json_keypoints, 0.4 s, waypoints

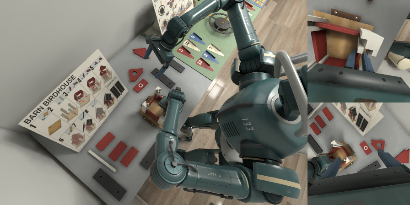R 486 -175 233, 32 27 -91, 64 -77 0, 110. L 350 -27 55, 0 0 -100, -91 41 0, 20. Base. Camera 443 249 819, -1 -38 -92, -97 -21 10
{"right": {"points": [447.0, -207.7, 341.4, 444.3, -125.2, 232.8, 527.2, -224.8, 232.4]}, "left": {"points": [350.2, -27.2, 174.5, 332.2, -18.8, 54.5, 368.4, -35.2, 54.5]}, "base": [0.0, 0.0, 0.000]}

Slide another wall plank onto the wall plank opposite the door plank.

{"right": {"points": [447.0, -207.6, 341.5, 444.3, -125.1, 233.0, 527.1, -224.8, 232.6]}, "left": {"points": [350.7, -26.1, 181.8, 332.1, -18.7, 61.9, 368.4, -35.0, 61.8]}}
